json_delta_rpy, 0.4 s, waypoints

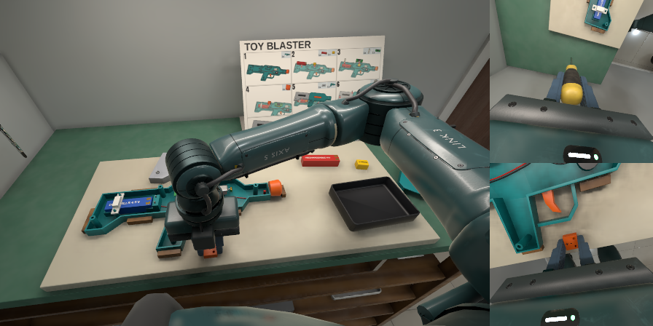R 333 -35 38, 0 0 -100, -21 -98 0, 24. L 586 277 300, 0 -1 -100, -98 21 0, 29. Base. Head -19 43. Camera 108 -27 458, 69 -24 -68, -33 -95 0

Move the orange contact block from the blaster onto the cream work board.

{"right": {"position": {"x": 0.0, "y": 0.0, "z": -0.8}, "rotation": {"roll": 0.2, "pitch": -0.1, "yaw": 0.0}, "grip": 0.31}, "left": {"position": {"x": -0.1, "y": -0.1, "z": 0.3}, "grip": 0.00}, "base": {"forward": -0.1, "left": 0.1, "turn_left": 0.0}}
